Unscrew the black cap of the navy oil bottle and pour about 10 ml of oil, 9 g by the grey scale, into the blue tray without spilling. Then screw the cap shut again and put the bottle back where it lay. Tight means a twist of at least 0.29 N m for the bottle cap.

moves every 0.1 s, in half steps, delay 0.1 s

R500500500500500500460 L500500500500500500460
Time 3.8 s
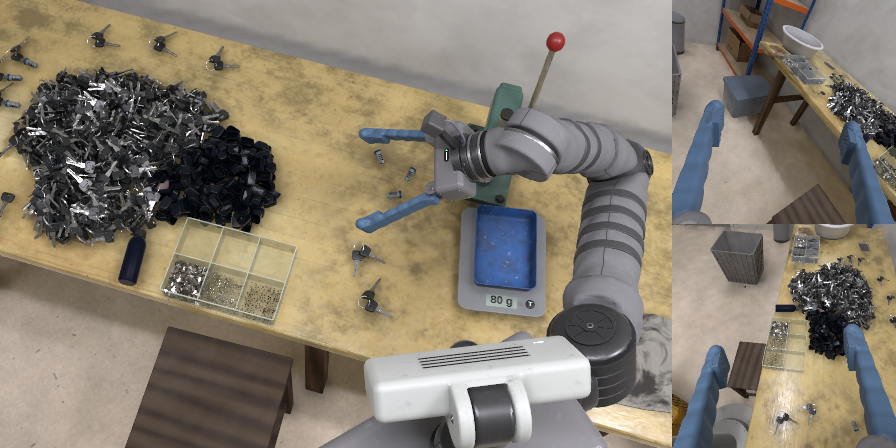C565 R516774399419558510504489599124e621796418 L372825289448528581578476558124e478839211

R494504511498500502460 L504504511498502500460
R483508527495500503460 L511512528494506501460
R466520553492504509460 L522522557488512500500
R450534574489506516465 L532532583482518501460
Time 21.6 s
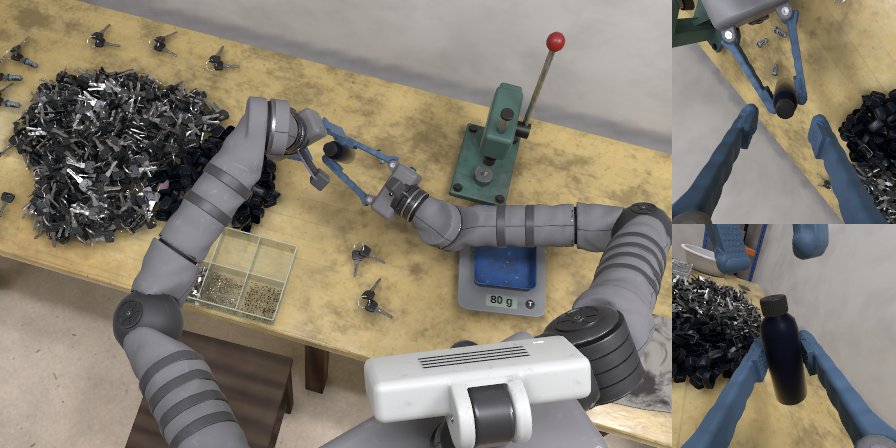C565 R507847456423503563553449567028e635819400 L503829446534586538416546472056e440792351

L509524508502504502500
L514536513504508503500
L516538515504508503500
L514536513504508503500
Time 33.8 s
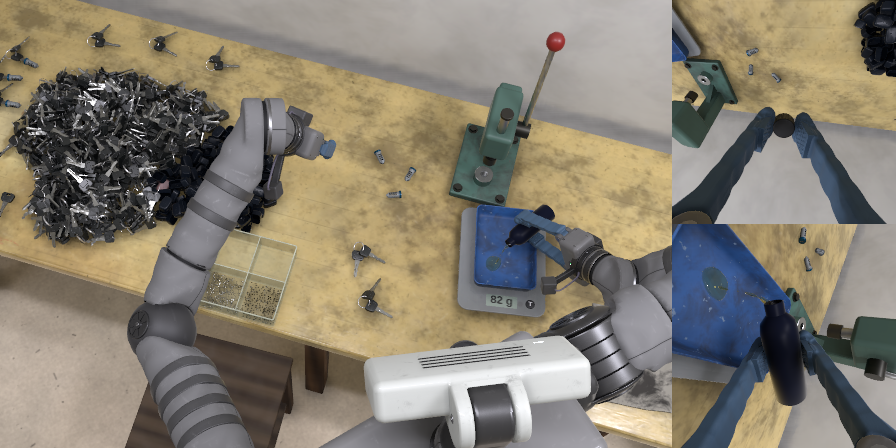C565 R599866426451554568461416539028e672758375 L501826444534586538413513548021e444800350

hold
hold
hold
hold
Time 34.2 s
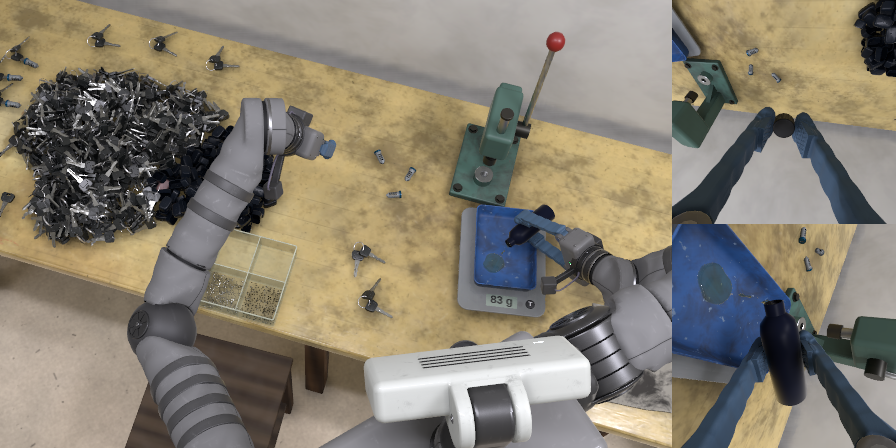C565 R599866426451554568461416539028e672759375 L501826444534586538413513548021e444800350

hold
hold
hold
hold
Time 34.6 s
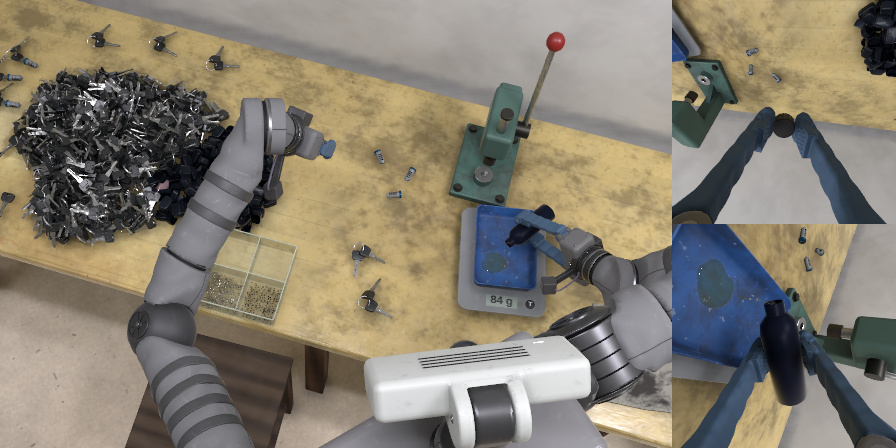C565 R599866426451554568461416539028e672759375 L501826444534586538413513548021e444800350

hold
hold
R500500500502500498500
hold
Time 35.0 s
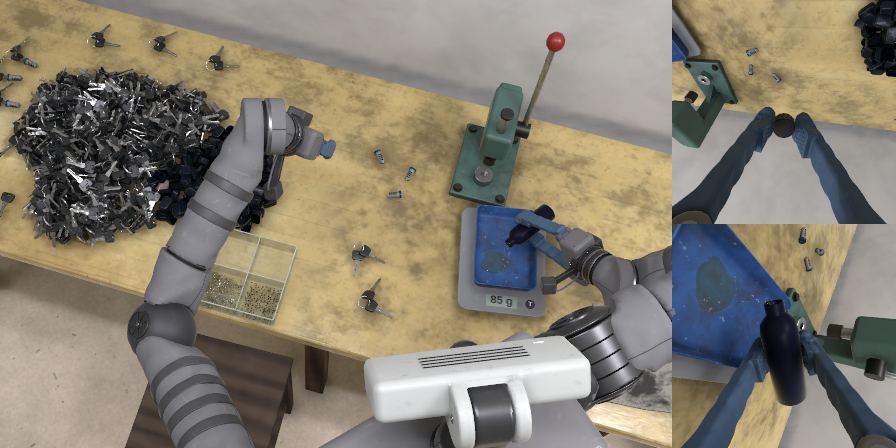C565 R599866426451554568461416539028e672758375 L501826444534586538413513548021e444800350

hold
hold
hold
hold
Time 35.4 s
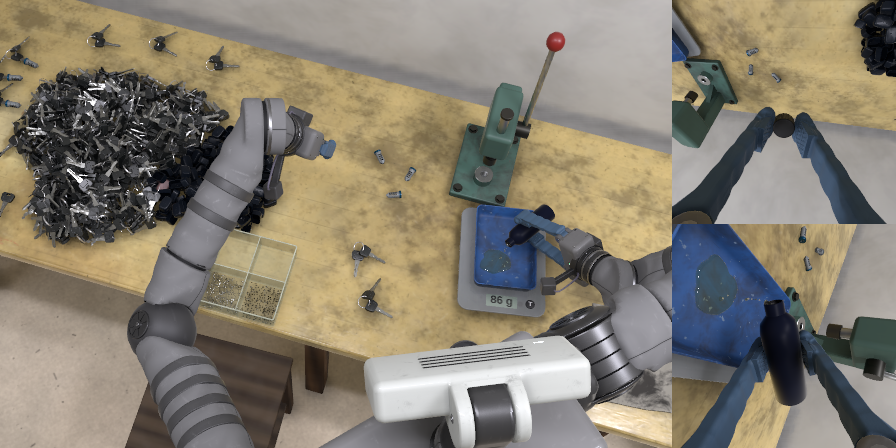C565 R599866426452554569461416538028e672759375 L501826444534586538413513548021e444800350

hold
hold
hold
hold
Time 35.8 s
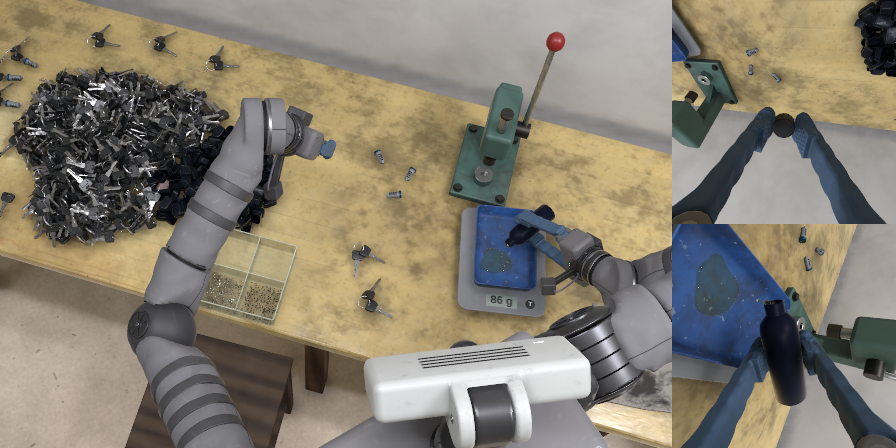C565 R599866426452554569461416538028e672759375 L501826444534586538413513548021e444800350

hold
hold
hold
hold
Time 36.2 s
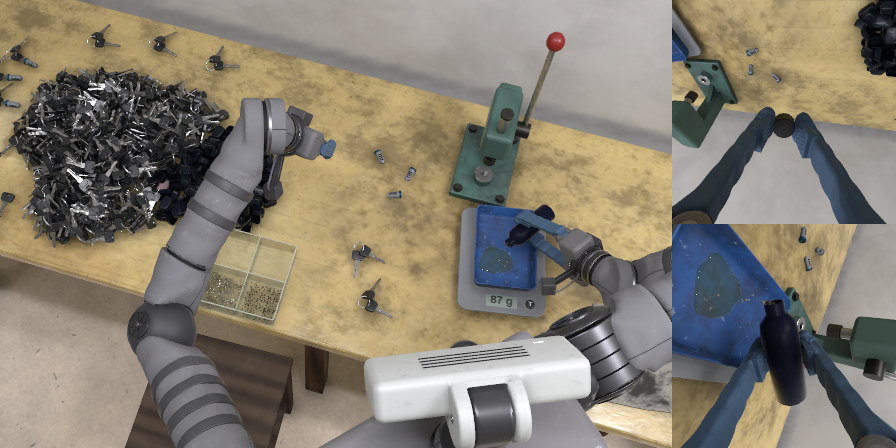C565 R599866426452554569461416538028e672759375 L501826444534586538413513548021e444800350

hold
hold
hold
hold
